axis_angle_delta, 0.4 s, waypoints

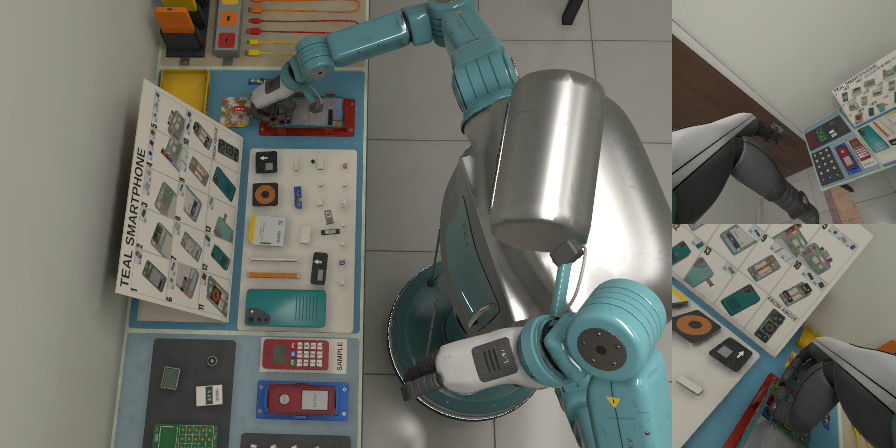R 399 -479 859, 3 12 -99, 97 -24 0, 3, tips 17 34 105, 18 60 109, 6 44 64. L 256 198 1483, 0 0 -100, -100 0 0, 96, tips 15 12 123, 21 -106 124, 4 -106 125. Base. Camera 387 268 2296, -4 -32 -95, -97 24 -4

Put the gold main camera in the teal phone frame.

right position: 0.1 -0.1 -0.3; rotation: -0.94 -0.32 -0.11 0.2; gripper: 0.0; thumb: 0.0 0.3 -0.2; index: 0.1 -0.5 -0.3; middle: 0.0 0.0 0.0
left position: 0.0 0.0 0.0
